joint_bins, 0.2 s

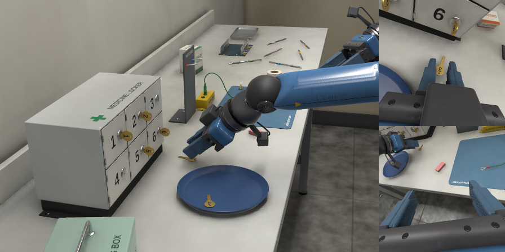R joints -28 -34 124 4 -34 -169, 373 -52 140, 72 42 -54, 36 -90 -22, 94. L joints 7 11 70 25 -38 -16, 655 227 37, 72 -17 -67, -2 -97 23, 23. Torso joints 803. Camera 374 1197 526, 26 -88 -40, -96 -27 -3

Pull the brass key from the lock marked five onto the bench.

128 128 128 128 128 128 255 136 123 145 122 126 120 74 128
